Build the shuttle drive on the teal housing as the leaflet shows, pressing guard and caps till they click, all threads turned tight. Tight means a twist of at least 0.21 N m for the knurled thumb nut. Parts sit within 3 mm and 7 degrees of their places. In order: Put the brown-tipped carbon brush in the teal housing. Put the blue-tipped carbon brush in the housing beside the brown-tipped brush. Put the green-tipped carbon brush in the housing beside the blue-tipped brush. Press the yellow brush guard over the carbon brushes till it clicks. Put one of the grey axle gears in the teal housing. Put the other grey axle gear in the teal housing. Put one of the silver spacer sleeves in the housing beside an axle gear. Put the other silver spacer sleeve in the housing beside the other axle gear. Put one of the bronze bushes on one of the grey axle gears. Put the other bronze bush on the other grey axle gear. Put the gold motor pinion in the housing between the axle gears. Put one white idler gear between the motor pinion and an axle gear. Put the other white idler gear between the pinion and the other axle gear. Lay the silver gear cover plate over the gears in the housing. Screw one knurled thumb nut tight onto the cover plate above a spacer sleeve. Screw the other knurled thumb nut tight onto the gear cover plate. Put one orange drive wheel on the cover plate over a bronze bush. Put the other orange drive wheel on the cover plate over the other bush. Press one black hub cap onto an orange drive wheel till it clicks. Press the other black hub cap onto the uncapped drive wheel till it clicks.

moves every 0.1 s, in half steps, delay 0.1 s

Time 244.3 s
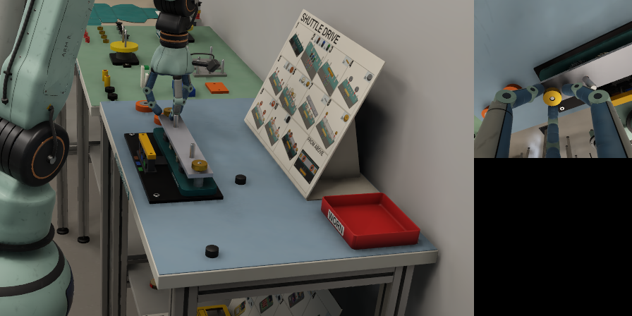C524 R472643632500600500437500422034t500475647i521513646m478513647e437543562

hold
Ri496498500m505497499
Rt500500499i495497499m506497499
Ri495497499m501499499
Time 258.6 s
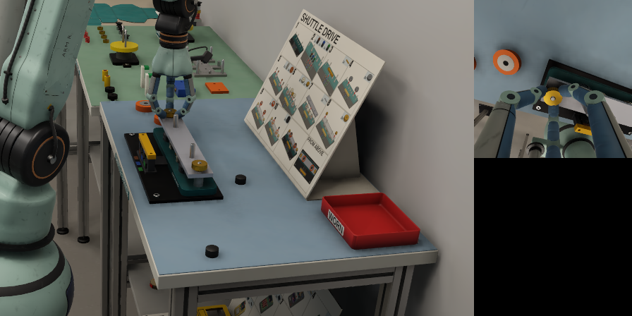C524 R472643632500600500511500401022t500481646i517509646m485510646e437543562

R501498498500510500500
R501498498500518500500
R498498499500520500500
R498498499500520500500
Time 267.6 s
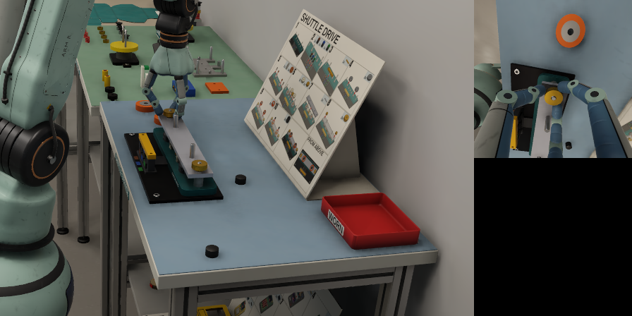C524 R472643632500600500600500494032t500477646i523506646m482518646e437543562

R500498500i500505501m497497501
R500486500i498502501m499498501
R498472506
R489464526500494500500t500500501i499500500
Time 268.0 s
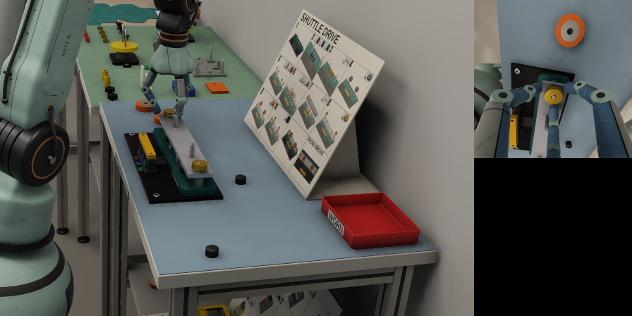C524 R472641632500600500600500494041t500472646i525514647m476515647e437543562

R479462551500486500500
R469476576500484500500
R463492591500482500500
R461502597500482500500
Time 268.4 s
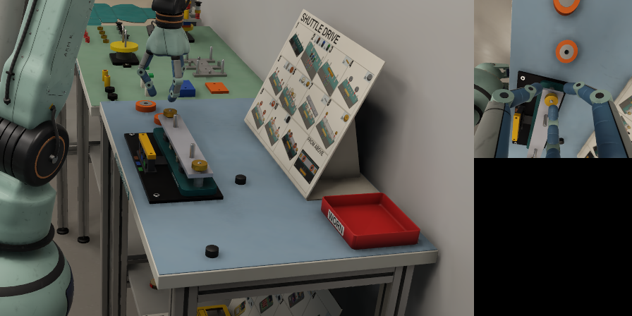C524 R468634643500600500600500502040t500472647i524514647m476514647e438544567

R461502597500482500500
R460506599502480501500
R463514594502482501500
R469538579502482501500
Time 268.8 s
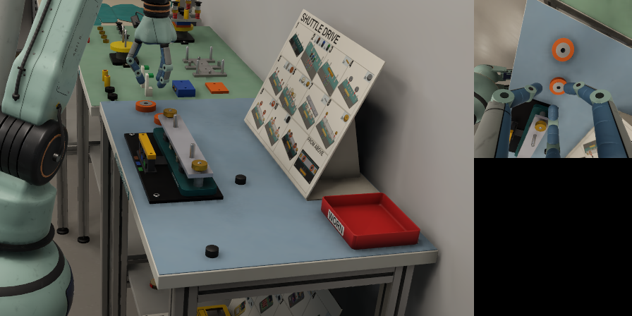C524 R458635667500600499598500518040t500472647i524514647m476514647e439552588

R477562557502484501500
R488562531503490500500
R496544509503494500500
R498522499
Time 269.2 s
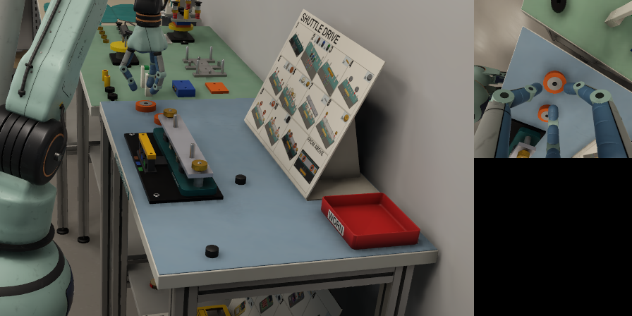C524 R454646677500600499596500527040t500472647i524514647m476514647e439557596

hold
hold
hold
hold
R503518502t500490500i508505500m491505500
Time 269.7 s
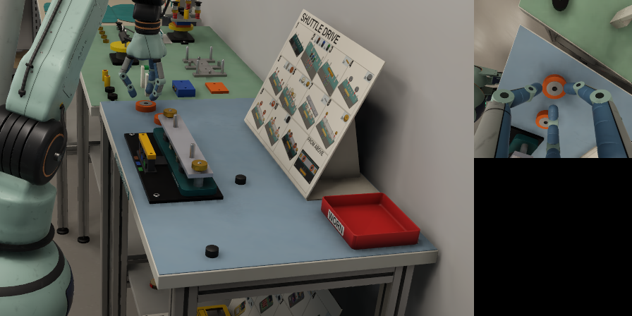C524 R454648677500600500596500528040t500472647i524514647m476514647e439557597

R505534503
R505536503
R502528501
R500516500m499500500
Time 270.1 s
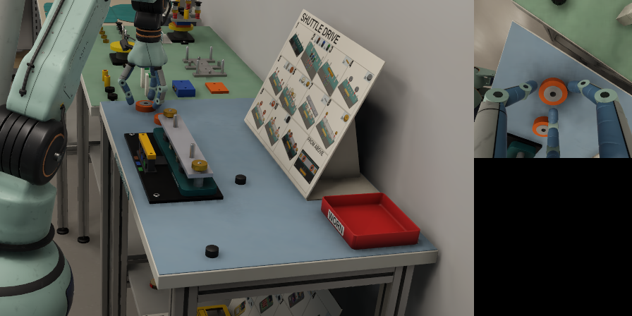C524 R454655678500600500596500528058t500462647i532518647m468519647e440559599

hold
hold
hold
Rt500506500i495497500m505497500
hold
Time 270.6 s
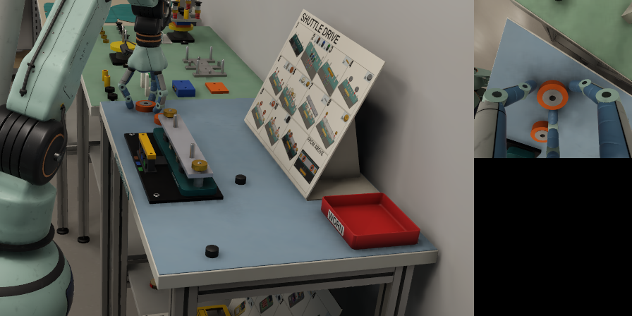C524 R454656678500600500596500528058t500463647i532518647m468519647e440560599

Rt500506500i495497500m505497500
Rt500506500i495497500m505497500
Rt500506500i495497500m505497500
Rt500502499i499499499m501499499
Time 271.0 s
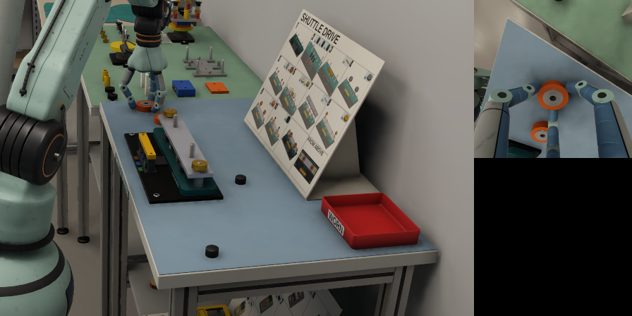C524 R454656678500600500596500528045t500470648i527516647m473516647e440560599

Rt500507497i491495496m509495496
Rt500513495i483490493m516490493
Rt500518493i478487490m522487490
Rm521488491
R500492500i480488491
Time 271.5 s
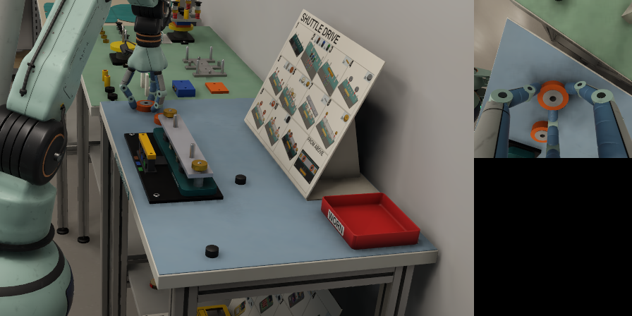C524 R454656678500600500596500528043t500470646i525515646m474515646e440560599

R500478500
R501458498
R503432492
R508418479
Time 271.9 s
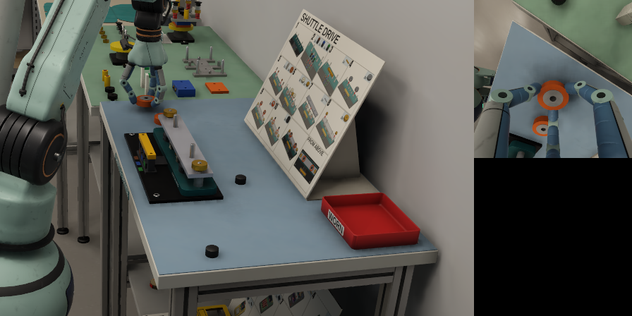C524 R455649677500600500596500528043t500471646i526514646m475515646e440557596

R516416460
R523432440
R530452423
R532472413
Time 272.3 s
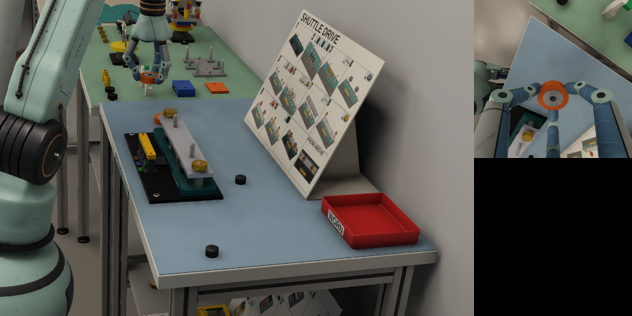C524 R458634669500600501596500528043t500471646i526514646m475515646e439551587

R534486407
R534494407
R536498408i479489491m519487491
R535500405
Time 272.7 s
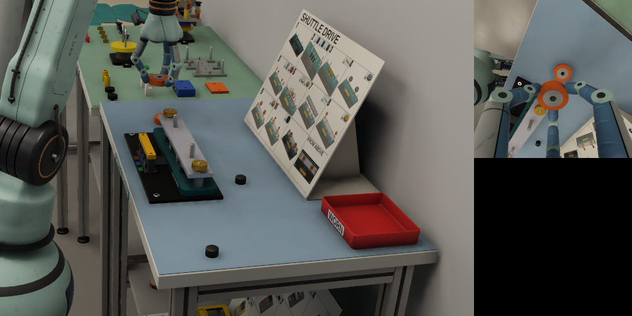C524 R466630647500600501596500528043t500471646i526514646m475515646e437544566

R534500407
R533500408
R533500411
R528504429
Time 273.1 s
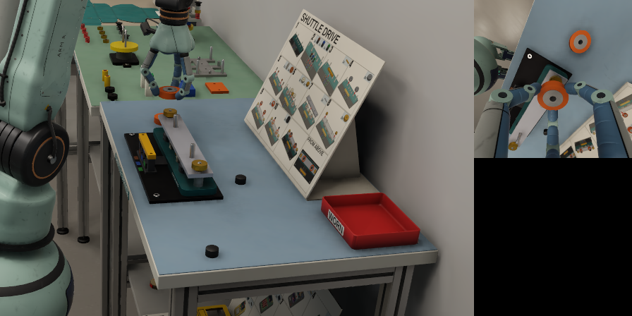C524 R473631626500600501596500528042t500471646i525515646m474515646e432541553

R516514460
R507516483
hold
hold
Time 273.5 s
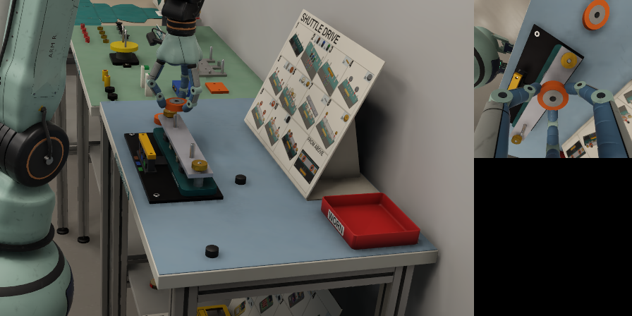C524 R477633618500600500596500528042t500471646i525515646m474514646e431540551

hold
hold
hold
R500510500
R499520502
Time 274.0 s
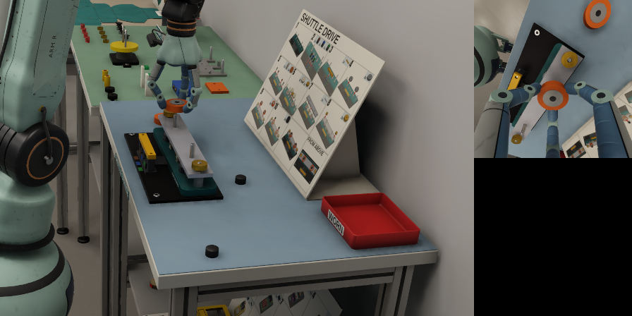C524 R477634618500600500596500528042t500471646i525515646m474514646e431541551

R499520502m520489491
R498514499
hold
R500502500
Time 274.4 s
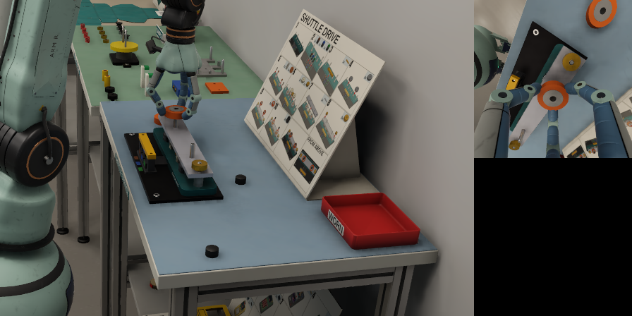C524 R476637618500600500596500528042t500471646i525515646m475515646e432541552

hold
hold
R500520500
R500538500
R500532500
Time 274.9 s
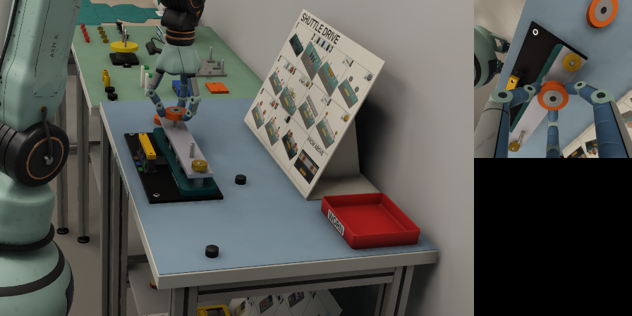C524 R476640618500600500596500528042t500471646i525515646m475515646e433541554

R501514498
hold
R500500500
hold
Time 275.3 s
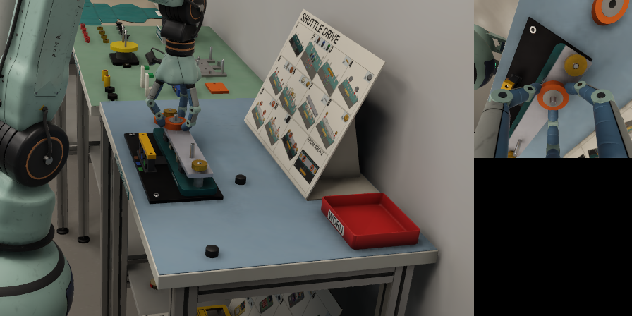C524 R476643618500600500596500528043t500471646i526515646m475515646e433541554

hold
Rt500512496i485492494m514491494
Rt500503499i496497499m504497499
Rt500499500i501501500m499501500
Rt500497500i503502500m497502500
Rt500495500i504503500m496503500
Rt500493500i506504500m494504500
Ri505503500m495502500
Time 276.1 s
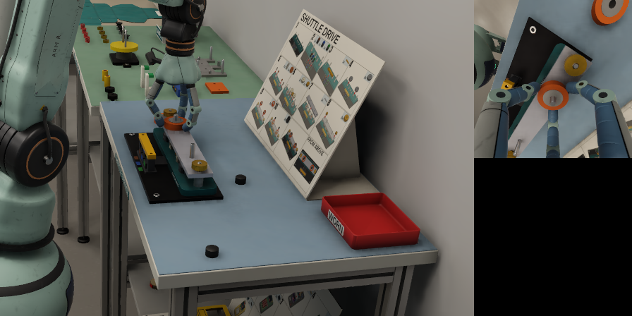C524 R476643618500600500596500528050t500467647i528516646m472517646e433541554

Rt500497500i503501500m497501500
R500498500
R500488500
R499476504
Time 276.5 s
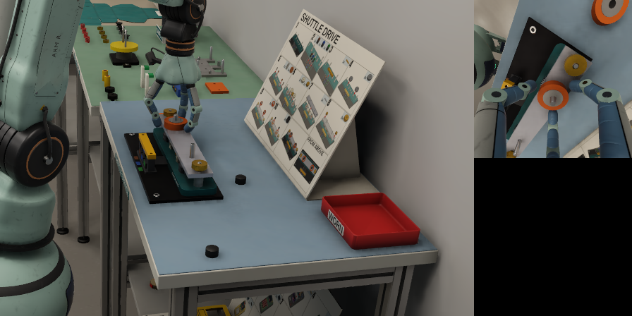C524 R476643618500600500596500528060t500462647i533519647m467519646e433541554

R495462521
R491458540
R486476566
R482492588
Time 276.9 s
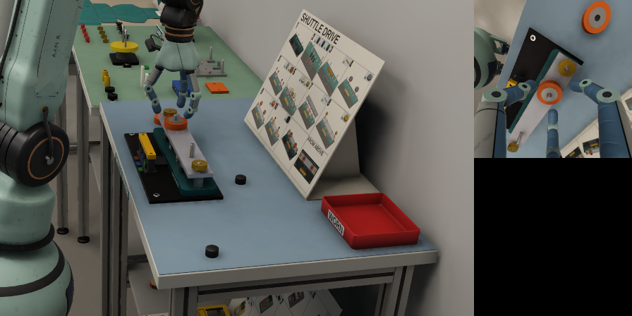C524 R475635624500600500596500528060t500462647i533519647m467519646e434542556

R480500594
R479504593
R480510591
R482522585
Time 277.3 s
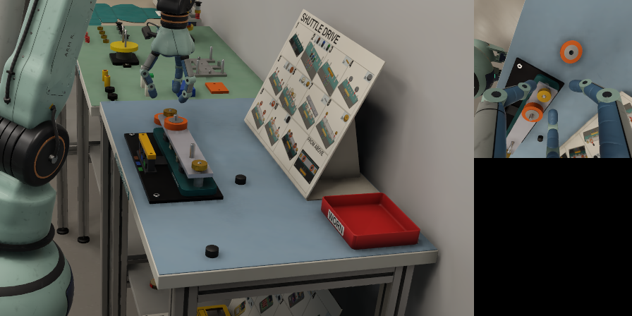C524 R470635645500600499596500528060t500462647i533519647m467519646e439546571

R486544566
R490560542
R496554519
R498538506
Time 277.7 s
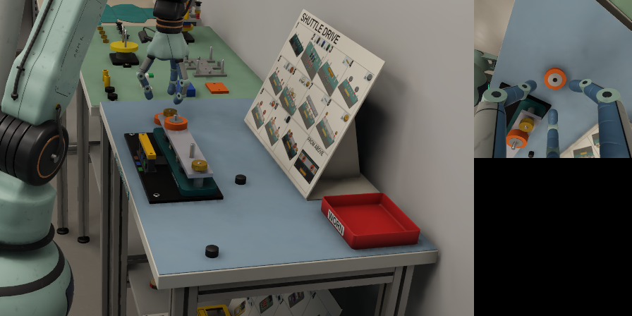C524 R468645657500600499596500528060t500462647i533519647m467519646e442550582

R500518500
R501504498500502500500
hold
R500500500500500500500
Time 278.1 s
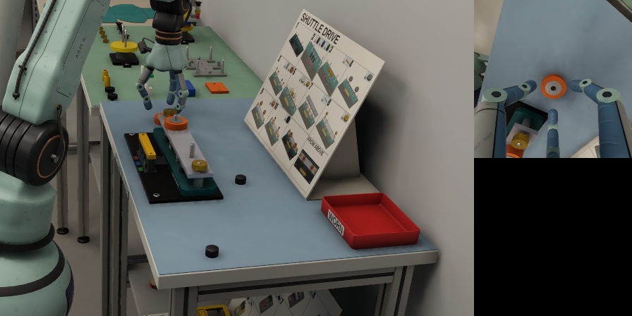C524 R468648657500600500596500527060t500462647i533519647m467519646e443551583

hold
hold
R500518500
R499534502
R499536502
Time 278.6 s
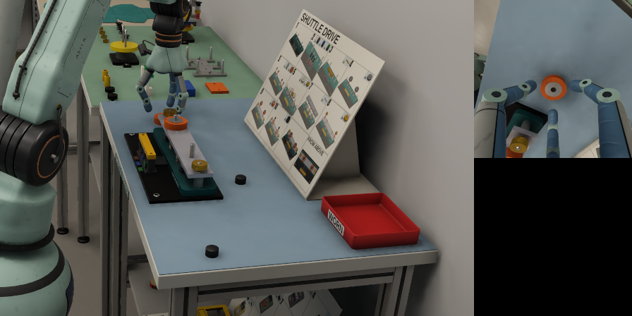C524 R467652658500600500596500528060t500462647i533519647m467519646e443552584

R502528501
R501516498
R500506500
hold
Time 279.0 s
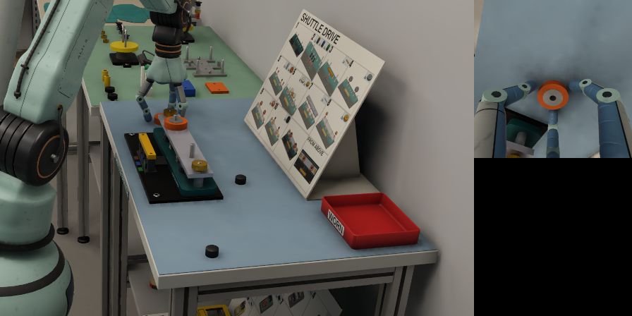C524 R468656658500600500596500528060t500462647i533519647m467519646e444553586

hold
Rt500505500i496498500m504498500
hold
Rt500505500i496498500m504498500
Rt500505500i496498500m504498500
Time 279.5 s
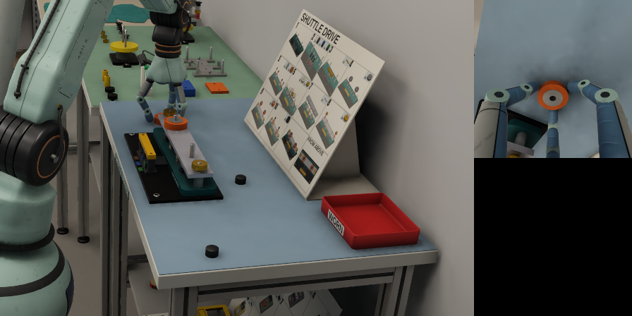C524 R467656658500600500596500528052t500466647i530517647m470517646e444553586

Rt500505500i496498500m504498500
Rt500505500i496498500m504498500
Rt500501500i499500500m501499500
Rt500507498i492495497m508495497
Rt500513495i484490493m516490493
